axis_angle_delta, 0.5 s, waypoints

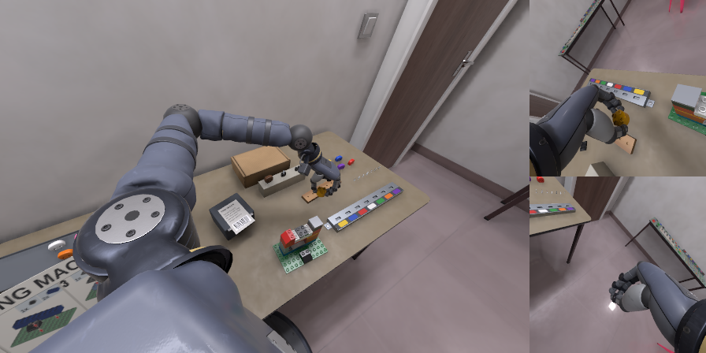R 397 -361 266, 0 0 -100, 100 0 0, 0, tips 16 43 123, 24 52 125, 6 49 125, -10 42 60, -22 40 55. L 521 200 127, 0 -1 -100, -60 80 -1, 25, tips 15 -26 124, 24 -65 126, 7 -66 125, -10 -43 56, -22 -42 51. Base. Head 46 46. Camera 106 58 600, 48 50 -72, 72 -70 0

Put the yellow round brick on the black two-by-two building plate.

right position: 0.0 0.0 0.0; thumb: 0.0 0.2 0.0; index: -0.1 -0.2 -0.1; middle: 0.0 -0.1 0.0; ring: 0.0 0.0 -0.1; little: 0.0 0.0 0.0
left position: -9.5 -2.0 1.6; rotation: 0.01 0.01 -1.00 34.2; gripper: 1.0; thumb: 0.2 -1.3 -0.3; index: -0.1 0.8 -0.3; middle: 0.0 0.5 -0.2; ring: 0.0 0.0 0.0; little: 0.0 0.0 0.0
base: 0.0 0.0 0.0
head: -0.1 0.0
